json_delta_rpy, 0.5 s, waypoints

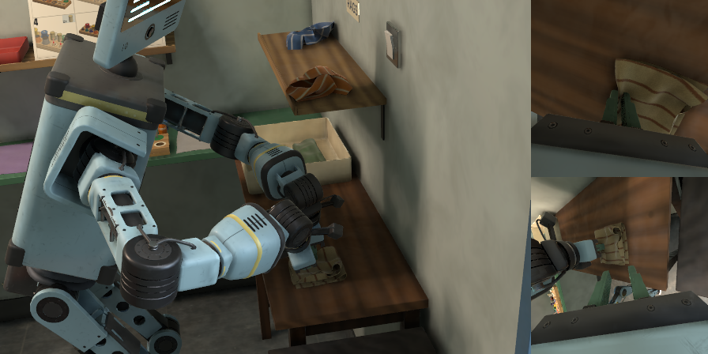R 441 -279 131, 20 60 -78, 15 -80 -58, 31. L 489 -102 20, 9 24 -97, 9 -97 -24, 8. Base. Camera 252 -1578 994, 8 89 -45, 99 -13 -8

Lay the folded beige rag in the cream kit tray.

{"right": {"position": {"x": 0.3, "y": 0.0, "z": 0.0}}, "left": {"position": {"x": -4.9, "y": 11.1, "z": 31.7}, "rotation": {"roll": -9.2, "pitch": -1.4, "yaw": -1.6}, "grip": 0.07}, "base": {"forward": 0.0, "left": -0.1, "turn_left": 0.0}}
